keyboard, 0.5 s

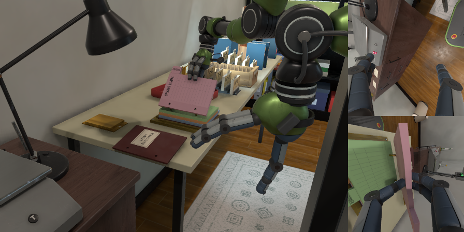R 86 320 1119, -36 57 -74, -25 -82 -51, 5, tips 0 -8 140, 12 14 145, -12 15 145. L 109 273 448, -59 81 6, 81 59 -6, 126, tips 0 75 145, 12 -74 147, -12 -74 147. Base. Camera 1286, 1 39 92, 100 -3 0

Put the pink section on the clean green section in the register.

R> d9 f36 w19 x5
